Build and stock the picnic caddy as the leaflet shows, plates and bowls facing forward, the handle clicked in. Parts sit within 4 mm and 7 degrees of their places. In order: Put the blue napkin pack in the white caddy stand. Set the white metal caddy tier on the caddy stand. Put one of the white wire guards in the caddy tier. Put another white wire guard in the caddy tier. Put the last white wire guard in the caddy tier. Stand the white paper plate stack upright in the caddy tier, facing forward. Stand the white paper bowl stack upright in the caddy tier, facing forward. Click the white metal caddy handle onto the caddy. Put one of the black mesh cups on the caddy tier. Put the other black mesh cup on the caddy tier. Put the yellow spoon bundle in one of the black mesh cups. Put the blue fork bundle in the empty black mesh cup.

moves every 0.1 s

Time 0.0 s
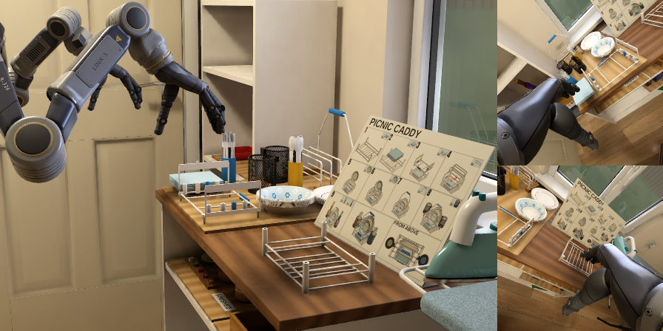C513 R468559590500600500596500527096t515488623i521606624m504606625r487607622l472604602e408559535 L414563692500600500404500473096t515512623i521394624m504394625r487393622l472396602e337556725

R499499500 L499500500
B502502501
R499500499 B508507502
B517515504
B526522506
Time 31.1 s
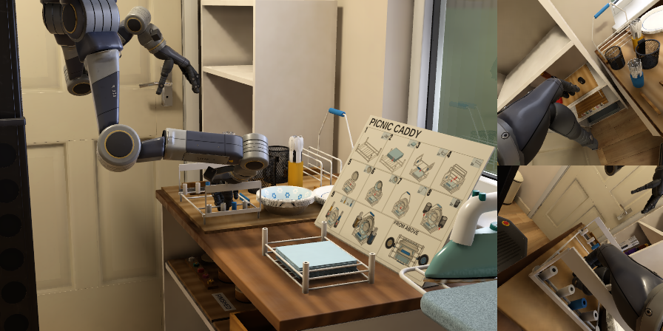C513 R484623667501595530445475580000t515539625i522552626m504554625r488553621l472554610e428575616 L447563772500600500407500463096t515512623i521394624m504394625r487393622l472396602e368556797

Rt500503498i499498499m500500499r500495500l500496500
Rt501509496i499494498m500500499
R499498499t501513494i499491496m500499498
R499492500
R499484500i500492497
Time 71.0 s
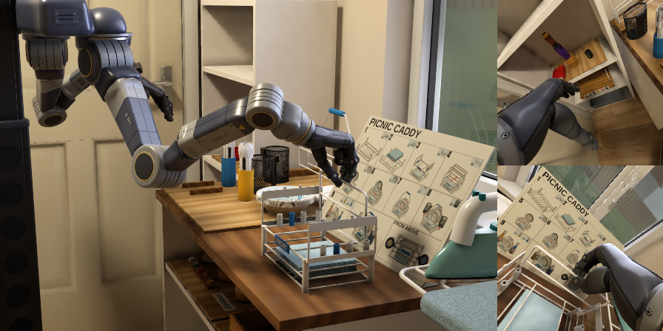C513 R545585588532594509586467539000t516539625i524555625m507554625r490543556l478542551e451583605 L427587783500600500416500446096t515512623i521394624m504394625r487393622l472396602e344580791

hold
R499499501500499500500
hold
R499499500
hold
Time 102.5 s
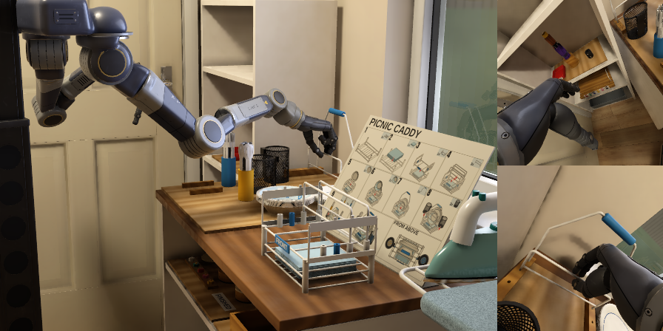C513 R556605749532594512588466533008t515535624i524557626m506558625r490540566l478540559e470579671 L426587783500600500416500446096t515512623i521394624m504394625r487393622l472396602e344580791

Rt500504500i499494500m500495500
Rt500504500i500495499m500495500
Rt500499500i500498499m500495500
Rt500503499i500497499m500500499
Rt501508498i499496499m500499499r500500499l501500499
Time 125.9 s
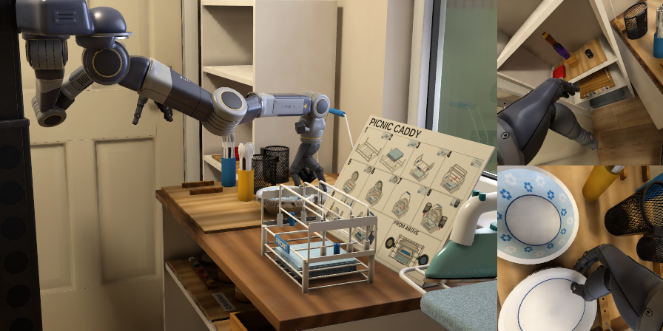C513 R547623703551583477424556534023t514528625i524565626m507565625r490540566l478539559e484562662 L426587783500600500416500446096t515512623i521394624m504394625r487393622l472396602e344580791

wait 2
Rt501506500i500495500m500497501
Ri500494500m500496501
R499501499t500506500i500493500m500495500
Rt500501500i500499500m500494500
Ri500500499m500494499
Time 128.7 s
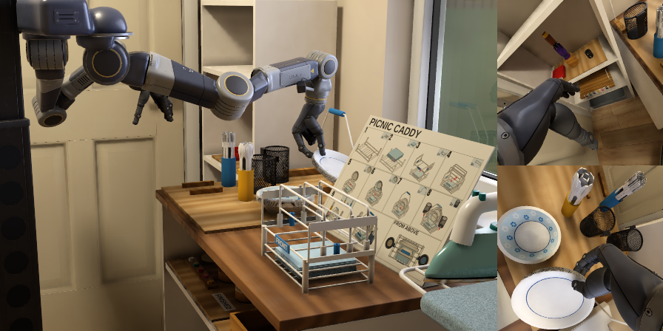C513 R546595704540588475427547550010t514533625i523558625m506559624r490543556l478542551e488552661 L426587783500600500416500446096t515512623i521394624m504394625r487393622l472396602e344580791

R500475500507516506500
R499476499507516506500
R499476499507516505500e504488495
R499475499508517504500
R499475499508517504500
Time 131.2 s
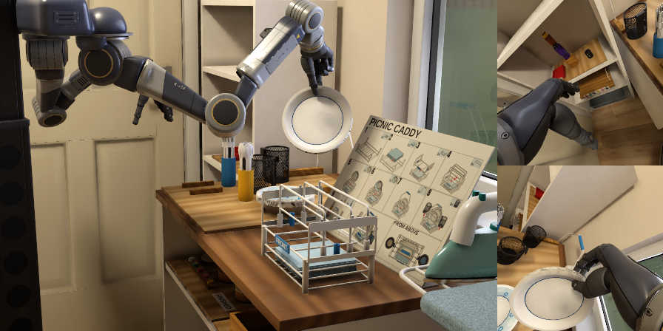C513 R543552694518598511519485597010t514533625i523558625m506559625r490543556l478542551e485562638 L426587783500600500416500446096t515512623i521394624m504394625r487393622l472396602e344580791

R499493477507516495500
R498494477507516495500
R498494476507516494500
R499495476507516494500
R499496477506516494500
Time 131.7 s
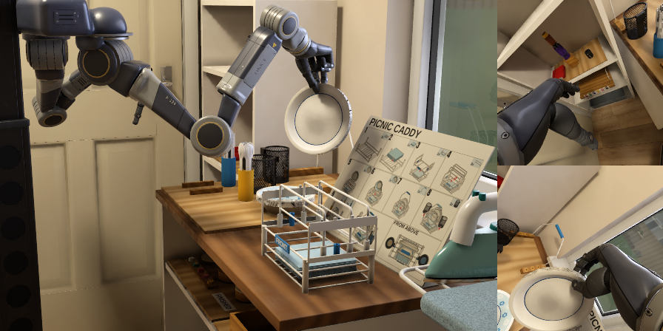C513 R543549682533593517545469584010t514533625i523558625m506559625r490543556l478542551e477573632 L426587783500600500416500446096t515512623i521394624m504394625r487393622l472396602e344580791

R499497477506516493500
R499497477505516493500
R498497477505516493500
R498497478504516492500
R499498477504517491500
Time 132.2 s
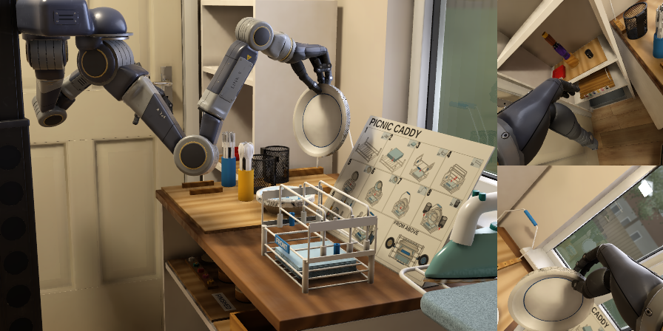C513 R543547668551585513564452561010t515533625i523558625m506559625r490543556l478542551e468583630 L426587783500600500416500446096t515512623i521394624m504394625r487393622l472396602e344580791

R499498474503517491500
R499497470502515492500
R500496461502511494500
R500496452501507496500
R500496446500504498500
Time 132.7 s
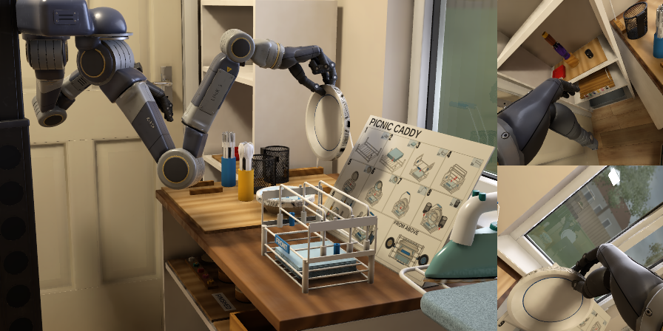C513 R543546648564577502569441542010t515534625i523558625m506559625r490543556l478542551e460589629 L426587783500600500416500446096t515512623i521394624m504394625r487393622l472396602e344580791

R500495445e496494478
R499494446
R498493446
R496492447t503521492i498489496m500494498
R495491447
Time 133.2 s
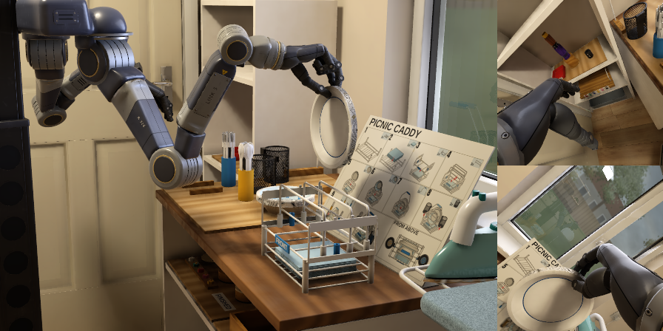C513 R542543619564577502570441541010t515534625i523558625m506559625r490543556l478542551e459585617 L427587783500600500416500446096t515512623i521394624m504394625r487393622l472396602e344580791

R494491448
R493492449
R492494456
R493498465
R495503479
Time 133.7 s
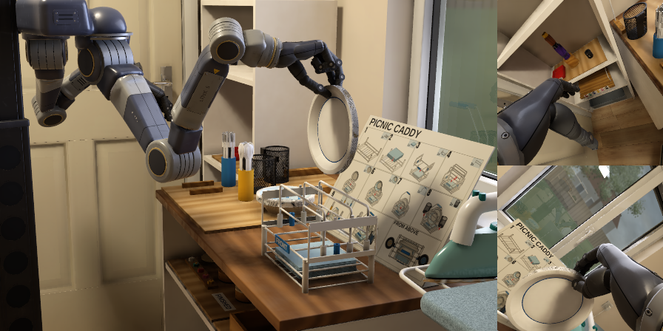C513 R539540593564577502570441541010t515534624i523558625m507560625r490543556l478542551e458579607 L427587783500600500416500446096t515512623i521394624m504394625r487393622l472396602e344580791

R497506491
R498505497
hold
R498499500
hold
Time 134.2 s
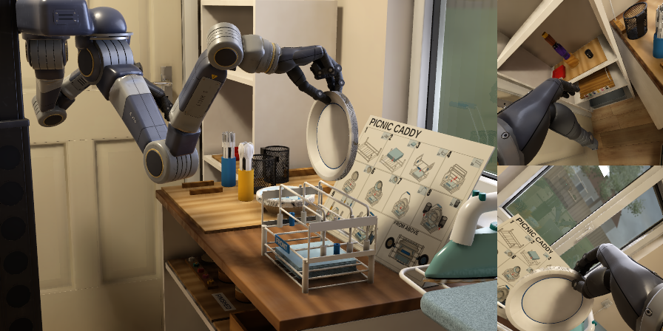C513 R538542591564577501570441541010t515534624i523558625m507560625r490543556l478542551e457579607 L427587783500600500416500446096t515512623i521394624m504394625r487393622l472396602e344580791

hold
R500501501501501498500
R501504501501503497500
R502509501501504496500
R501512501501503496500
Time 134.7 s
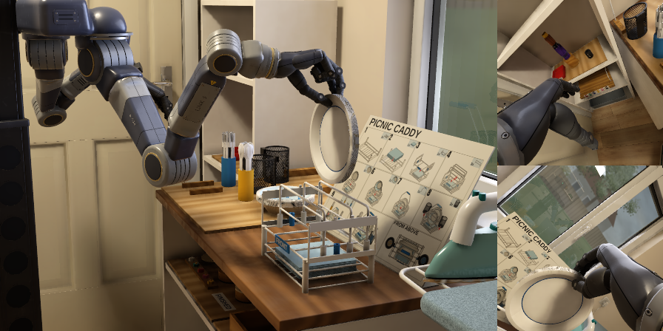C513 R539544591567574500569438538010t515534624i523558625m507560625r490543556l478542551e456583610 L427587783500600500416500446096t515512623i521394624m504394625r487393622l472396602e344580791

R500514501
R498514500
R496515500
R495516499
R496520499
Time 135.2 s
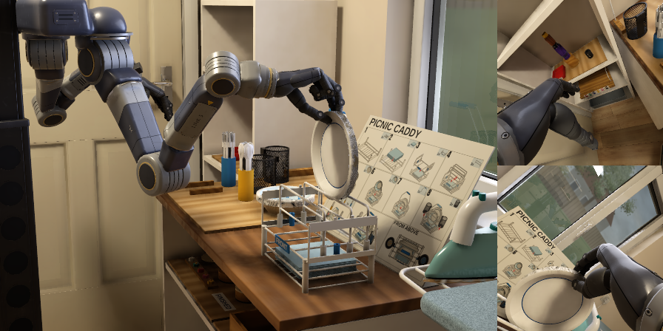C513 R539553591568573500568437537010t515534624i523558625m507560625r490543556l478542551e452588614 L427587783500600500416500446096t515512623i521394624m504394625r487393622l472396602e344580791

R498524500
R499526500
R499525500
R499524500
R499522500
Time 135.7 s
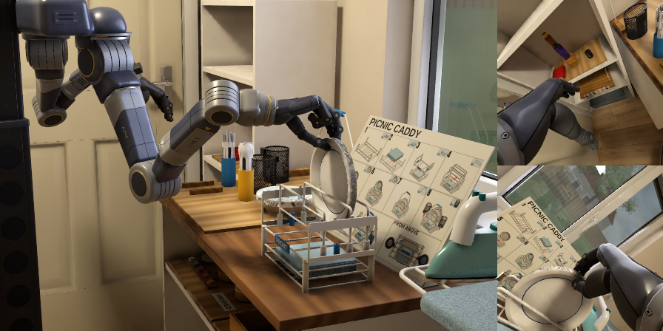C513 R539566591568573500568437537010t515534624i523558625m507560625r490543556l478542551e446594620 L427587783500600500416500446096t515512623i521394624m504394625r487393622l472396602e344580791

R498518500
R499513500
R499509500
R499507500
R499503500
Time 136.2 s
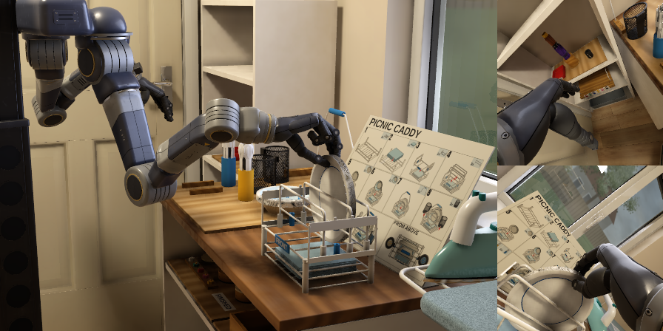C513 R539575591568573500568437537010t515534624i523558625m507560625r490543556l478542551e444597623 L427587783500600500416500446096t515512623i521394624m504394625r487393622l472396602e344580791

R499500500
hold
hold
Rt501511497i499494498m499497499
Rt501500500i500499500m500499500
Rt500499500i500501500m500501500
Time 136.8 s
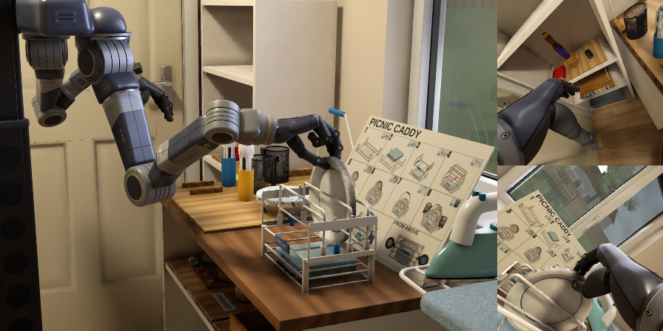C513 R539575591568573500568437537012t515533625i523559625m506560626r490543556l478542551e444597623 L427587783500600500416500446096t515512623i521394624m504394625r487393622l472396602e344580791

Rt500498500i500503500m500503500
Rt500497500i500504500m500504500
Rt500493500i500508500m500508500r500499502l500499501
Ri500507500r500498504l500500503
Ri500505500r500499503l500499504
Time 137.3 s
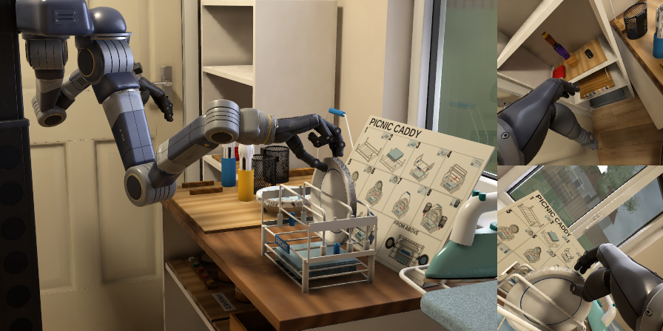C513 R539575591568573500568437537027t515526625i523567626m507568626r490542558l478541552e444597623 L426587783500600500416500446096t515512623i521394624m504394625r487393622l472396602e344580791

Rr500499506
Rl501497504
Rr500499505l501498503
Rr500500502l501499503
Rr500500502
hold
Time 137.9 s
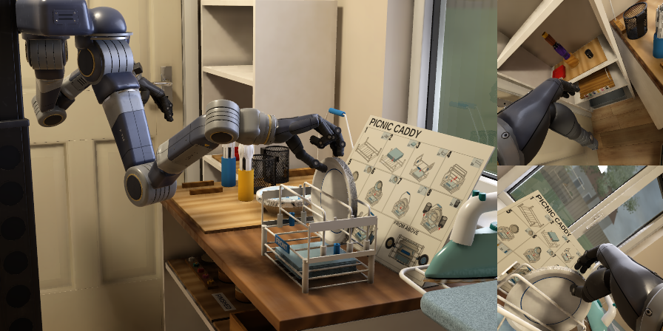C513 R539575591568573500568437537030t515524625i523569626m507569626r490540566l479539559e444597623 L427587783500600500416500446096t515512623i521394624m504394625r487393622l472396602e344580791

Rl500500501
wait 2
R492493500t500501500i500499500m500499500
R486486502
R483484510e494502499
R484486523500499502500
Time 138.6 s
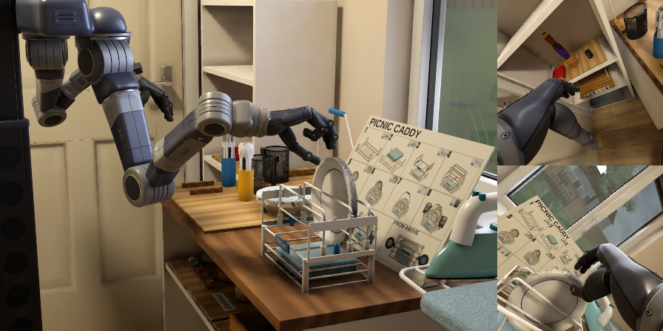C513 R535571593568573499568437537028t515525625i523568626m507568626r490540566l479539559e442597623 L427587783500600500416500446096t515512623i521394624m504394625r487393622l472396602e344580791

R491494542499496508500
R500502557498493514500
R506509563497492518500
R508512563496491520500
R509515562495491520500
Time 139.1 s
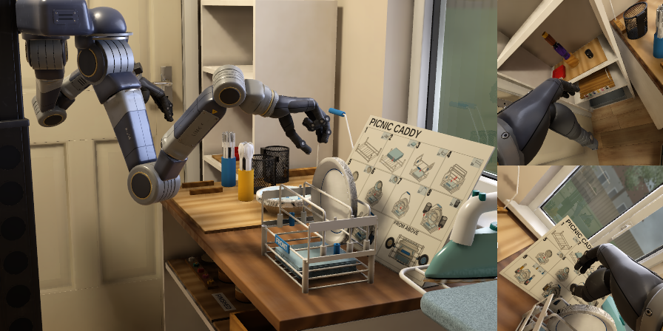C513 R534572619550587503576454546028t515525625i523568626m507568626r490540566l479539559e447596625 L427587783500600500416500446096t515512623i521394624m504394625r487393622l472396602e344580791

R511517562494491520500
R511520561493491521500
R510522561491491521500
R508525561490492520500
R506526561489492520500
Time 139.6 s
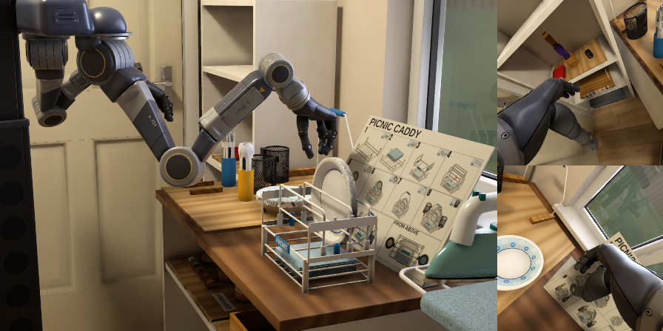C513 R540586655508599494577497564028t515525625i523568626m507568626r490540566l479539559e463587630 L427587783500600500416500446096t515512623i521394624m504394625r487393622l472396602e344580791

R503527561487491520500e532475522
R500527561486491520500
R498527557487493518500
R496526553488494516500
R494526544491495511500
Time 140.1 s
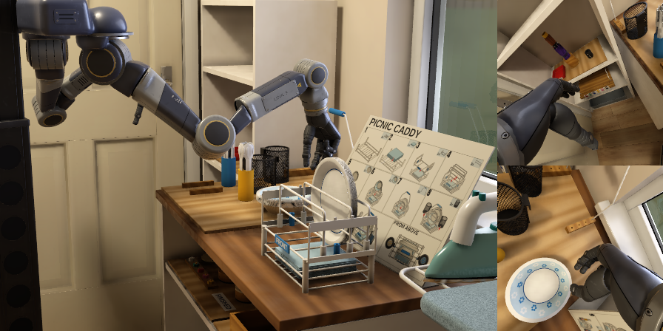C513 R540599684477593471562537569028t515525625i523568626m507568626r490540566l479539560e479573646 L427587783500600500416500446096t515512623i521394624m504394625r487393622l472396602e344580791

R493524534495497505500
R494520518498499502500
R495515504
R497508498
hold
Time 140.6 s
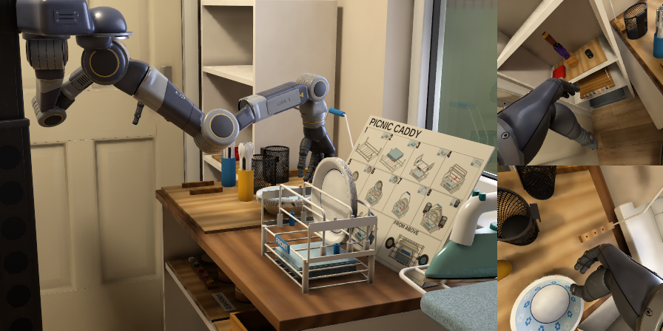C513 R538610696470588463556547568028t515525625i523568626m507568626r490540566l479539560e479573653 L426587783500600500416500446096t515512623i521394624m504394625r487393622l472396602e343580791

hold
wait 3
R499500498
hold
hold
hold
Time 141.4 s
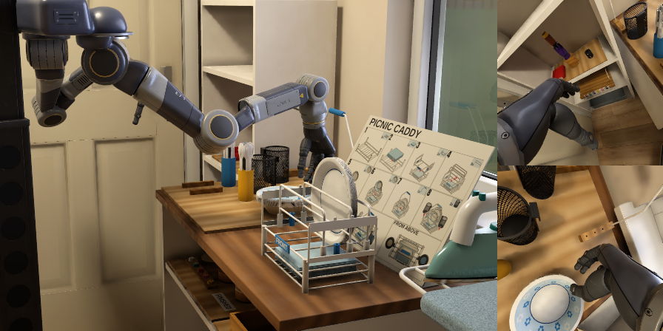C513 R538610695470588464556547568028t515525625i523568626m507568626r490540566l479539560e479573653 L426587783500600500416500446096t515512623i521394624m504394625r487393622l472396602e343580791

R497504498
R495509496
R494513493
R494515492500499500500
R494515493
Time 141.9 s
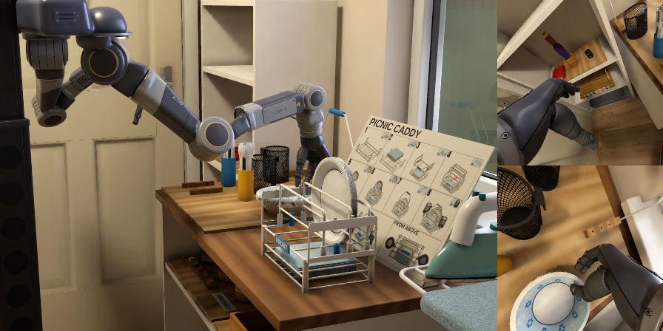C513 R535616693471588463555547569028t515525625i523568626m507568626r490540566l479539560e476577651 L426587783500600500416500446096t515512623i521394624m504394625r487393622l472396602e343580791

R495513494
R496510495
R496508496
hold
hold
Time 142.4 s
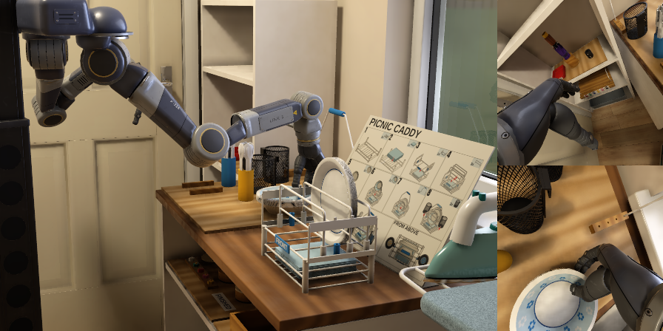C513 R534621691471588463555547569028t515525625i523568626m507568626r490540566l479539560e474580649 L426587783500600500416500446096t515512623i521394624m504394625r487393622l472396602e343580791

hold
Rt500507500i500494500m500494500
hold
Rt500506500i500494500m500494500
Rt500506500i500494500m500494500
Rt500506500i500494500m500494500
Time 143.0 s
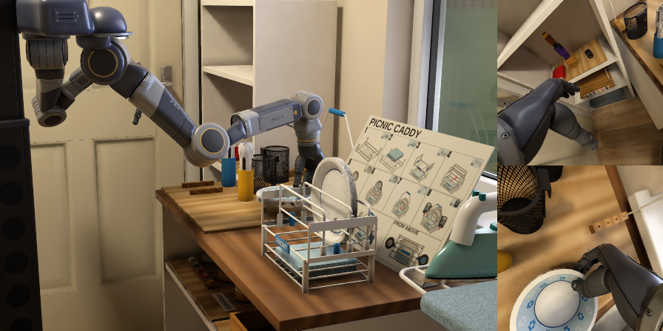C513 R534621691471588463555547569012t515533625i524560626m507560626r490540566l479539560e474580649 L426587783500600500416500446096t515512623i521394624m504394625r487393622l472396602e343580791

Rt500501499i500494499m500494499
Rt501505498i500497499m500497498
R499500499t501513496i499495498m499495497r500500498l500501498
Rt502520494i499494498m499494497r500500497l501500497
Rt502520493i498492497m499492496r500500497l501501497
Rr500500497l501501497
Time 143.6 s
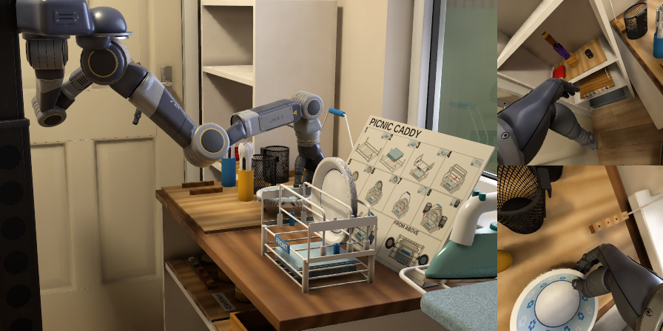C513 R534621691471588463555547569008t515535624i524558626m506558625r490540563l479540556e474580649 L426587783500600500416500446096t515512623i521394624m504394625r487393622l472396602e343580791

Rr500500497
R499495500t502518494i498491497r500500497l500500498
R499488500
R501480495r500501497l500500498
R503473487501501499500
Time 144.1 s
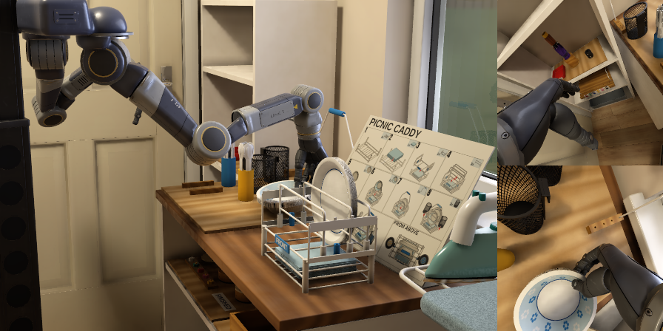C513 R534615690471589464555546569008t515534625i523557625m506557625r490541559l479540553e475579649 L426587783500600500416500446096t515512623i521394624m504394625r487393622l472396602e343580791

R506469475504502496500
R507468463508504494500t502519493i499492497m500493498r500501498l500501498
R506469456511505491500e491508470
R503469456512506489500e487510470
R500468457513506489500r499501499l500501499
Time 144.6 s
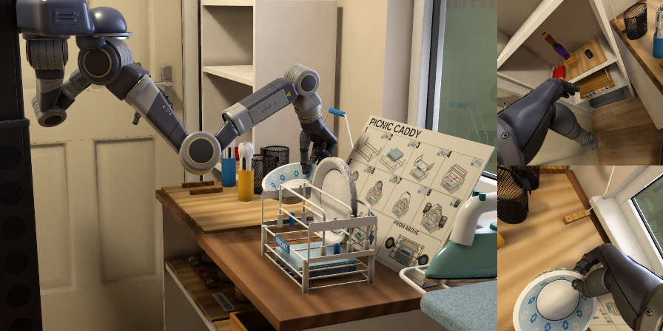C513 R537598670484597483567524570008t515534625i523557625m506557625r490542556l478541551e471582636 L426587783500600500416500446096t515512623i521394624m504394625r487393622l472396602e344580791

R497467459513506489500
R493466461512507488500
R489466463511507488500
R487465464511506487500
R485464465511506487500
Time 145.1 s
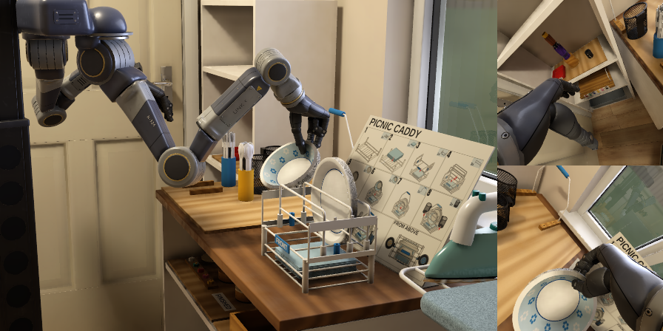C513 R533580650508600505577490563008t515534625i523557625m506557625r490543556l478542550e461588628 L426587783500600500416500446096t515512623i521394624m504394625r487393622l472396602e344580791

R483464466511506487500
R482465466511506487500
R483466466511506486500
R484467465510506486500
R485468463510507486500
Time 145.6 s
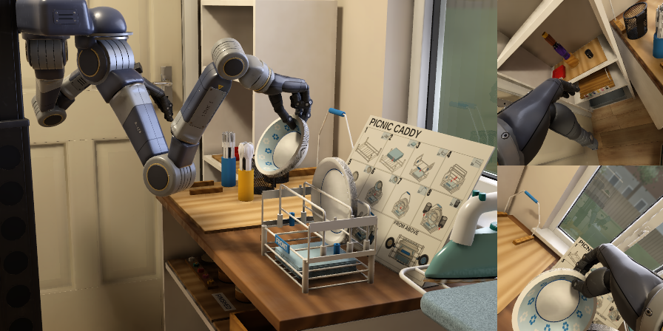C513 R526563634533592521577461550008t515534625i523557625m506557625r490543556l478542550e455591623 L426587783500600500416500446096t515512623i521394624m504394625r487393622l472396602e344580791

R486470461509507485500
R489474459509506485500
R494478456509506485500
R499482454508506485500
R502487453508506484500
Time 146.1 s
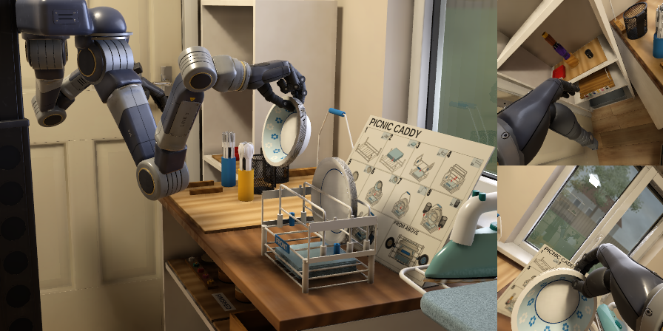C513 R522548609563572529565431531008t515534625i523557625m506558625r490543556l478542550e451592620 L426587783500600500416500446096t515512623i521394624m504394625r487393622l472396602e344580791

R506493452507507484500
R509498451506507485500
R510502455505505488500e499498493
R511506462503503492500
R508509473502502496500
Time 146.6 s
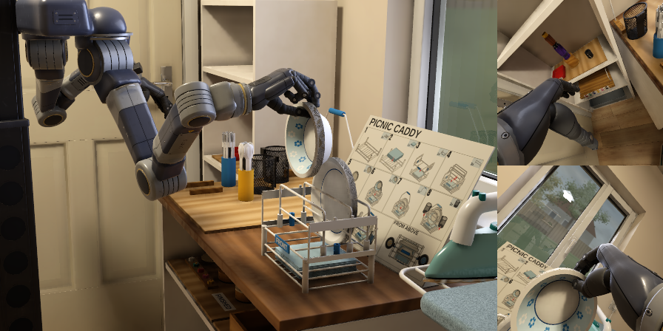C513 R528548585580553528550415519008t515534625i523558625m506558626r490543556l478542550e451591617 L427587783500600500416500445096t515512623i521394624m504394625r487393622l472396602e344580791

R504510487501501498500
R501508496
hold
hold
hold
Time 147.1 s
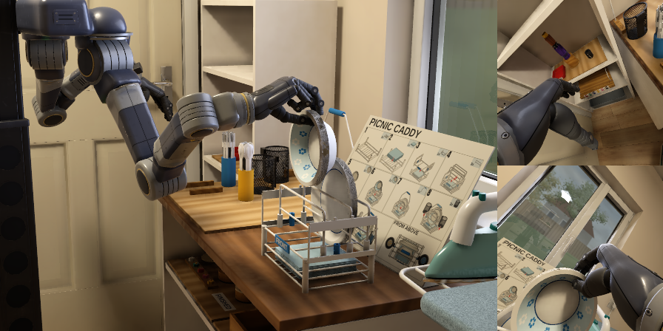C513 R529551583580553528549415518008t515535625i523558625m506558626r490543556l478542550e451590617 L427587783500600500416500446096t515512623i521394624m504394625r487393622l472396602e344580791

hold
hold
R498499501
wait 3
R499505499500501499500
R499512499
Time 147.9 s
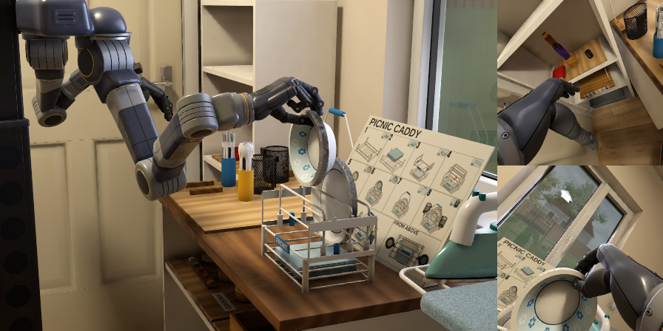C513 R529552583581552528549415518008t515535625i523558625m506558626r490543556l478542550e450591617 L427587783500600500416500446096t515512623i521394624m504394625r487393622l472396602e344580791

R499518499
R499520500500500499500
R499521500
R499520500
R498520500
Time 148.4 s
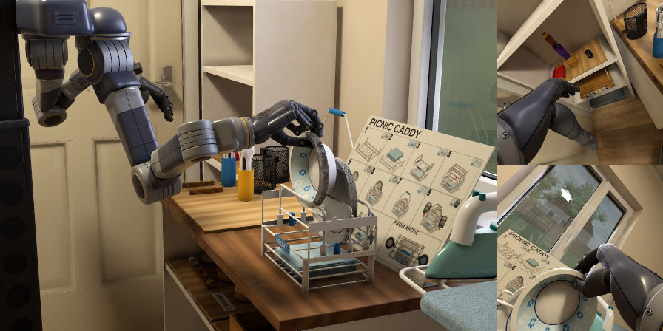C513 R529563583581552528548414517008t515535625i523558625m506558626r490543556l478542550e447594621 L427587783500600500416500446096t515512623i521394624m504394625r487393622l472396602e344580791

R498521500
R499523500
R499524500
R499524500
R499522500
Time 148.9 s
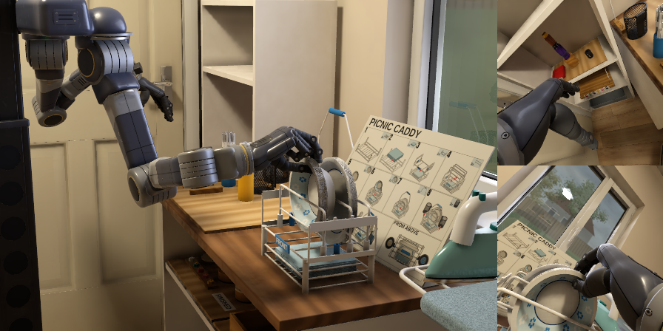C513 R529576583581551527548414517008t515535625i523558625m506558626r490543556l478542550e444597625 L427587783500600500416500446096t515512623i521394624m504394625r487393622l472396602e344580791

R499517500
R499512500t501518494m499492496
R499508500
R499506500
R499503500
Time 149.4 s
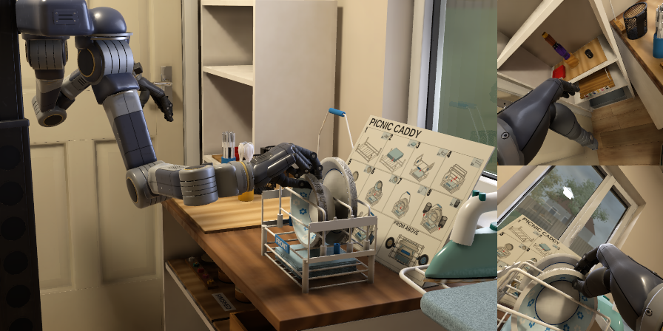C513 R529583583581551528548414518008t514534625i523558625m506557625r490543556l478542550e443598626 L427587783500600500416500446096t515512623i521394624m504394625r487393622l472396602e344580791

hold
hold
hold
Rt500509497i500496498m500496498
Rt500501500i500499500m500499500
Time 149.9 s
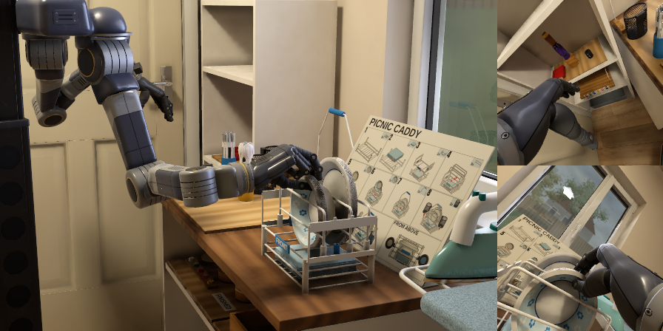C513 R529584583581552528549414518009t514534625i523558625m506558625r490543556l478542550e443598626 L427587783500600500416500446096t515512623i521394624m504394625r487393622l472396602e344580791

Rt500499500i500502500m500501500
Rt500498500i499503500m500503500
Rt500497500i500504500m500504500
Rt500495499i500506500m500506500r500499502l500499501
Rt500496500r501497503l501498505
